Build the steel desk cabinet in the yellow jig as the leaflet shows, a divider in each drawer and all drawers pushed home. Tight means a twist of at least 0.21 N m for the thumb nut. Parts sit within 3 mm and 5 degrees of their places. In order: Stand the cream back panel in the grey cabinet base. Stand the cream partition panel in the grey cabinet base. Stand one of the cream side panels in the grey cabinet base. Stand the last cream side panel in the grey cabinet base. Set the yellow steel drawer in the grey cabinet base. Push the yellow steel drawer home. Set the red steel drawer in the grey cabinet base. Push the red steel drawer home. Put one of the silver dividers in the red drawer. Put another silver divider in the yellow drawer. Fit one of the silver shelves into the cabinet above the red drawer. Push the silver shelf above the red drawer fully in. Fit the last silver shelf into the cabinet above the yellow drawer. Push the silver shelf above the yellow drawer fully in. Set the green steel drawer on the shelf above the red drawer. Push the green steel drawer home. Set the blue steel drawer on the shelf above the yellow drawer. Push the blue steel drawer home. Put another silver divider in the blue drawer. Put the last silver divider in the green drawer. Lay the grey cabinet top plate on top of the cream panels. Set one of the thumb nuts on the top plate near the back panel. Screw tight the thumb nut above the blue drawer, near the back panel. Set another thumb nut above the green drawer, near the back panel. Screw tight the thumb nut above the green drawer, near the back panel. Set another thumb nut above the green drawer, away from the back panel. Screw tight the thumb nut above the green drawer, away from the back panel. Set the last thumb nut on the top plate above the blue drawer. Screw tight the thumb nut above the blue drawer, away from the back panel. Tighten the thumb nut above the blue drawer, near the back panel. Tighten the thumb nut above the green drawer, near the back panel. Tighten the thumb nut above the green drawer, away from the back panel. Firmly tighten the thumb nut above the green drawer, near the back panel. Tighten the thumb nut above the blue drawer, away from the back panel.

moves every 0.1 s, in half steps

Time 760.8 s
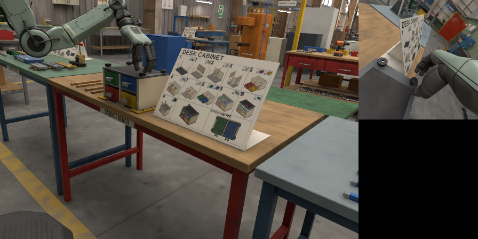C520 R463547521503600497572495431045t519524648i531588649m508588650r487548579e368527501

R483454485500472498500t500494500i499506500m500506499
R470474473502454498500t500491500i500509500m500509500
R463488467501448496500t500489500i500510500m500510500
R461496467499446496500
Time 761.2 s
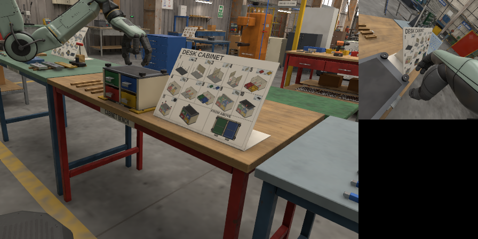C520 R456540516507600499591493460066t519514648i531599650m508599650r487548579e359530494

R459502469499446496500t500496500m500503500
R459502469501446494500
R459502469501446494500
R457502470500446492500
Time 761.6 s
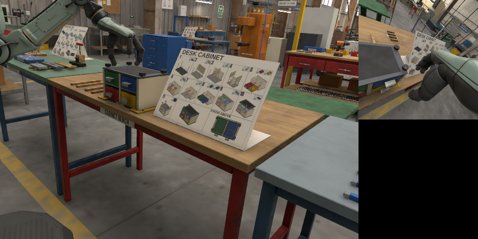C520 R447540509511599502599489502070t519511648i530600650m508601650r487548579e343533485

R455504468500448492500
R455504468500448492500
R458504472502450489500
R461506477502458489500
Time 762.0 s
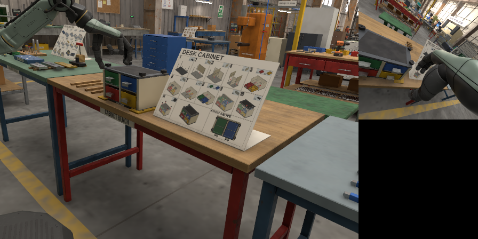C520 R437541503517598508590481539070t519511648i530600650m508601650r487548579e329532484

R477504486501476494500
hold
hold
hold
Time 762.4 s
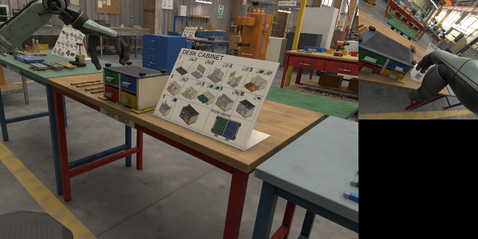C520 R436541502518598510587479545070t519511648i530600650m508601650r487548579e326532485

hold
hold
hold
hold
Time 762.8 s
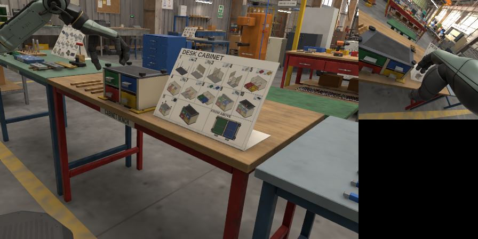C520 R436541502518598510587479545070t519511648i530600650m508601650r487548579e326532485

hold
hold
hold
hold
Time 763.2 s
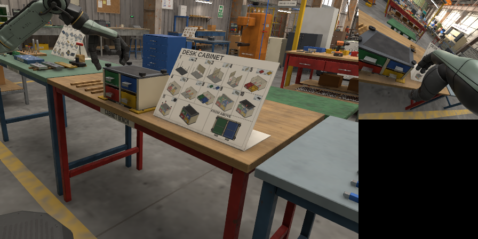C520 R436541502518598510587479545070t519511648i530600650m508601650r487548579e326532485

hold
hold
hold
hold
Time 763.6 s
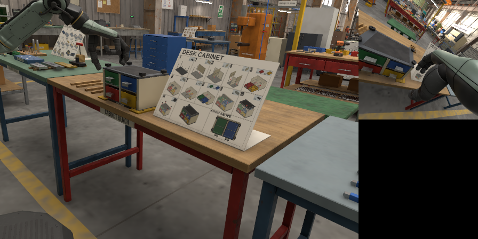C520 R436541502518598510587479545070t519511648i530600650m508601650r487548579e326532485

done
